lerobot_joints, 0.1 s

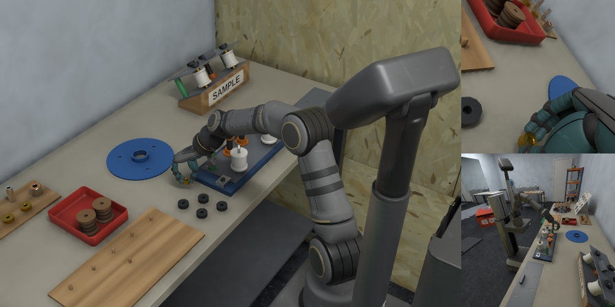R joints 34 30 17 93 29 33 -63, 564 -110 38, 0 0 -100, 94 35 0, 13, tips 13 26 104, 20 52 105, 6 53 105. Torso joints 479. Base. Camera -225 753 1012, 47 -64 -61, -81 -58 -2
{"j1.pos": 34.5, "j2.pos": 30.4, "j3.pos": 16.8, "j4.pos": 92.5, "j5.pos": 29.1, "j6.pos": 33.2, "j7.pos": -63.2, "grip.pos": 17, "thumb_x.pos": 12.6, "thumb_y.pos": 26.1, "thumb_z.pos": 104.4, "index_x.pos": 20.1, "index_y.pos": 51.5, "index_z.pos": 105.3, "middle_x.pos": 5.6, "middle_y.pos": 52.8, "middle_z.pos": 105.3, "t1.pos": 479.3, "forward.pos": 0.0, "left.pos": 0.0, "turn_left.pos": 0.0}

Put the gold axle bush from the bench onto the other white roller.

{"j1.pos": 34.4, "j2.pos": 30.3, "j3.pos": 16.8, "j4.pos": 92.5, "j5.pos": 29.1, "j6.pos": 33.3, "j7.pos": -63.2, "grip.pos": 0, "thumb_x.pos": 14.1, "thumb_y.pos": 35.0, "thumb_z.pos": 101.4, "index_x.pos": 19.3, "index_y.pos": 47.2, "index_z.pos": 104.7, "middle_x.pos": 5.5, "middle_y.pos": 49.2, "middle_z.pos": 104.1, "t1.pos": 479.2, "forward.pos": -0.1, "left.pos": -0.2, "turn_left.pos": 0.0}
